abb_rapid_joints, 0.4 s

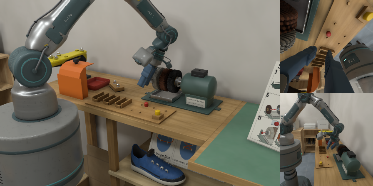R joints 18 39 97 12 68 -131, 500 -102 101, -32 31 -89, -92 -31 23, 30. Torso joints 161. Base. Camera -480 -954 569, 70 62 -37, 65 -76 -3
MoveAbsJ [18.1,39.4,96.9,12.3,68.4,-130.7], vmax, fine, tool0;
g_MoveTo 29.6;
Set_torso [161.2];
Set_base [0.0,0.0,0.0];

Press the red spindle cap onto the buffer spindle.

MoveAbsJ [28.8,43.6,100.5,29.6,68.0,-143.3], vmax, fine, tool0;
Set_base [0.2,0.0,0.0];
